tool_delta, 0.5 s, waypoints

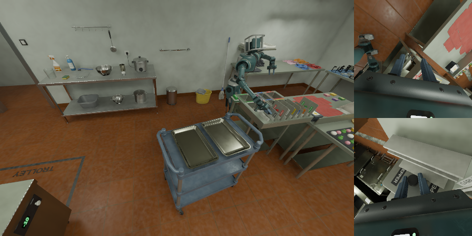R 1024 908 1191, 74 58 -35, -15 64 75, 27. L 1438 808 2028, 24 93 -28, 61 -37 -70, 42. Base. Camera 1882, 2 64 76, 100 -3 0

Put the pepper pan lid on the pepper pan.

R473479468499500501473 L500500500500501501500 B500500500
